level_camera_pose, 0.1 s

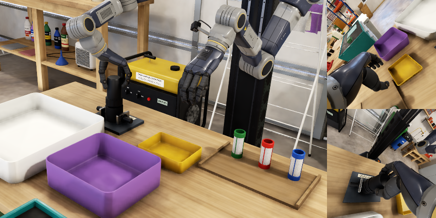R -149 484 1286, 1 100 0, 84 -1 54, 46, tips 13 18 124, 22 78 125, 4 79 125, -12 72 122, -27 73 110. L 107 421 1051, 0 100 0, 70 0 72, 56, tips 15 -11 124, 21 -82 126, 4 -82 125, -12 -83 122, -28 -85 109. Base. Camera 1429, 2 41 91, 100 -5 0
R463621571501600500584499554046t500500500i500500500m500500500r500500500l500500500 L527605513500600500570500572056t500500500i500500500m500500500r500500500l500500500 B500500500

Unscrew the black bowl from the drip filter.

R463621572500600500599500516051t501497500i500504500m500504500r500505500l500505500
